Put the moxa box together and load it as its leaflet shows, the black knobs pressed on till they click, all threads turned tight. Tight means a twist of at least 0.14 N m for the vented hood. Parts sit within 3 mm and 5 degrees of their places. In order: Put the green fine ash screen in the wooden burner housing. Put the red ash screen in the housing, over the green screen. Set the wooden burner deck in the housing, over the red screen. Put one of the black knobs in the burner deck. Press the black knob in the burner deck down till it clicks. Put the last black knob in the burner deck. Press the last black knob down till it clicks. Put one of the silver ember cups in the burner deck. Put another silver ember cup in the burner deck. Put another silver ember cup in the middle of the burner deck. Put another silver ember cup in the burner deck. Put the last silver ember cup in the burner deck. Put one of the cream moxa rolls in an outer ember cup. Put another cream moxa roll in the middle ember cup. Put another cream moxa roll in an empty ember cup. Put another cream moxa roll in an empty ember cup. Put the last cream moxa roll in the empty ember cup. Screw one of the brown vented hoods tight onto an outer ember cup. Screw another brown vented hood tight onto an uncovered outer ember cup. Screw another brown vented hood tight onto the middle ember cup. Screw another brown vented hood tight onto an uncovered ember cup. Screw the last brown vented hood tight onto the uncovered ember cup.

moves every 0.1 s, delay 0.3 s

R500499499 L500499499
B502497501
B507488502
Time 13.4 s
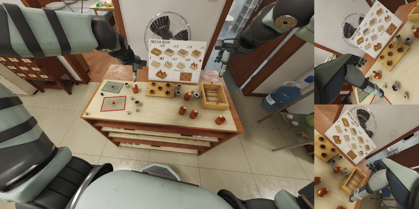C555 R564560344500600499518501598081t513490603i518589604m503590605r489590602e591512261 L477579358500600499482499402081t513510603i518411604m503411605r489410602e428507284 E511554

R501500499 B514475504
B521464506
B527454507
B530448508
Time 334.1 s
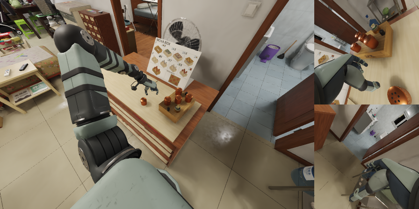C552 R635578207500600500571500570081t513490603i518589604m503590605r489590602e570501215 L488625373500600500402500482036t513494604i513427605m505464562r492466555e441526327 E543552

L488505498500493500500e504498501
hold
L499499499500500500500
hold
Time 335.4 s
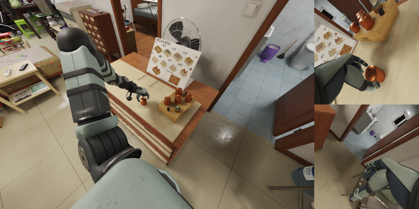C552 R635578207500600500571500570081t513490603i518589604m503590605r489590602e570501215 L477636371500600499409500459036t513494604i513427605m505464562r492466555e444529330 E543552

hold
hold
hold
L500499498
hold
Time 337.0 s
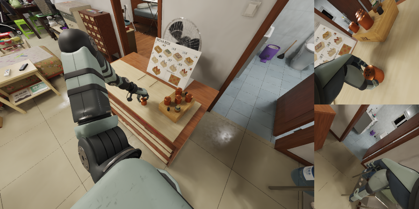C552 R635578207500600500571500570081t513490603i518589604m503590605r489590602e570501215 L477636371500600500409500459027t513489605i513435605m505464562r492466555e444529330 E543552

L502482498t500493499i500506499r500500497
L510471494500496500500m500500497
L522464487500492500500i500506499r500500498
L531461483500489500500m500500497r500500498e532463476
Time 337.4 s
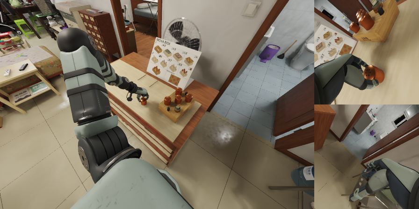C552 R635577207500600500571500570081t513490603i518589604m503590605r489590602e570501215 L478633371500600500409500458026t513488605i513436605m505463560r492466553e445527328 E543552

L535460481500488500500e546463472
L536462481500487500500e549466467
L536462481500487500500r500499499e550470461
L538467480500486500500e553476458
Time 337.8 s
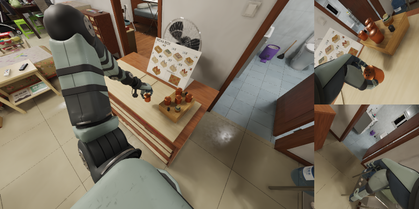C552 R635578207500600500571500570081t513490603i518589604m503590605r489590602e570501215 L491616365500600500417500444026t513488604i512436605m505463556r492466551e457512319 E543552

L542476477500485499500e552484457
L546486475500484499500
L548494475500483499500
L547498475499483500500e546503459
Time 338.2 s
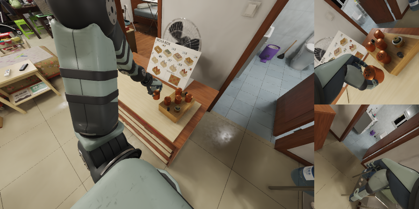C552 R635578207500600500571500570081t513490603i518589604m503590605r489590602e570501215 L505605358499600500429500430026t513488604i512436605m505463556r492465550e478502301 E543552

L547500475499482500500e533504464
L539501480500485499500e519504477
L526504486500490499500e511504492
L513505493500494499500e506503500
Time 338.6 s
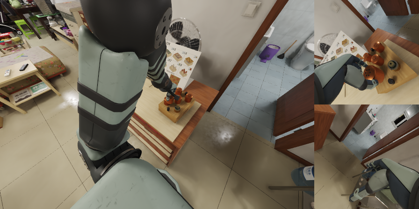C552 R635578207500600500571500570081t513490603i518589604m503590605r489590602e570501216 L524604347499600500448499414026t513488604i512436605m505463556r492465550e496502284 E543552

L504503498e503502503
L500501499e501501502
hold
hold
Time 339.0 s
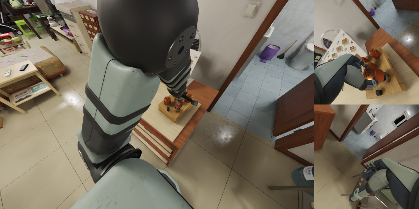C552 R635578207500600500571500570081t513490603i518589604m503590605r489590602e570501216 L532606344499600500457500409026t513488604i512436605m505463556r492465550e499503282 E543552

hold
hold
L497499501
hold
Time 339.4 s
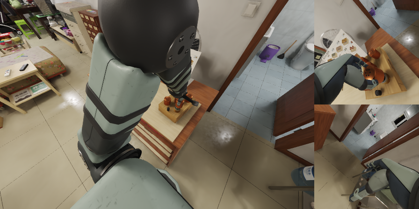C552 R635578207500600500571500570081t513490603i518589604m503590605r489590602e570501216 L532606343499600500457500410026t513488604i512436605m505463556r492465550e499503282 E543552

hold
hold
L498506501e500502510
L498513501e500504519
L498517501e504507519
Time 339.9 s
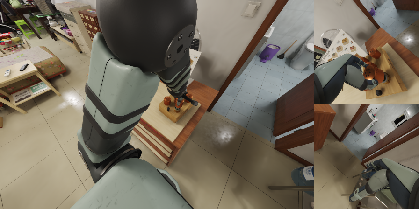C552 R635578207500600500571500570081t513490603i518589604m503590605r489590602e570501215 L532606344499600500457500410026t513488604i512436605m505463556r492465550e498503282 E543552

L498517501e508508514
L498516501e510509511
L499514500501500500500e510509510
L499513499e507508511
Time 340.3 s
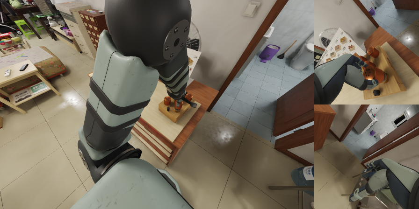C552 R635578207500600500571500570081t513490603i518589604m503590605r489590602e570501215 L532611344499600500457500410026t513488604i512436605m505463556r492465550e500505289 E543552

L499512499e505507512
L498508500
hold
hold
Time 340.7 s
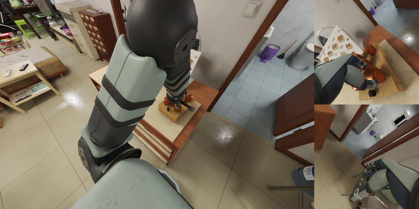C552 R635578207500600500571500570081t513490603i518589604m503590605r489590602e570501216 L532617344499600501457500410026t513488604i512436605m505463556r492465550e502508293 E543552

hold
L499500500500519500500e486499516
L499500500500537500500
L498500500500547500500
